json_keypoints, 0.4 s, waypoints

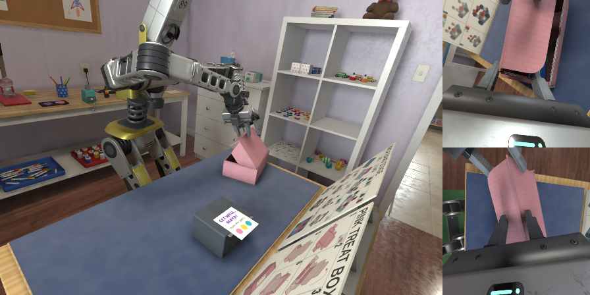R 488 -4 169, 25 42 -87, 96 0 27, 34. L 500 99 124, 56 -54 -63, -75 -1 -66, 58. Base. Camera 737 -869 494, -33 85 -41, 91 41 11
{"right": {"points": [458.1, -54.5, 273.8, 462.0, -4.1, 161.7, 513.7, -4.3, 176.3]}, "left": {"points": [432.4, 162.9, 199.9, 470.4, 98.2, 98.6, 528.7, 98.9, 149.7]}, "base": [0.0, 0.0, 0.000]}

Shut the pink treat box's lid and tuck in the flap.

{"right": {"points": [469.4, -51.2, 265.3, 470.3, -0.3, 153.5, 521.4, -0.5, 166.2]}, "left": {"points": [432.1, 162.2, 200.2, 469.4, 97.0, 99.3, 526.6, 97.0, 148.6]}}
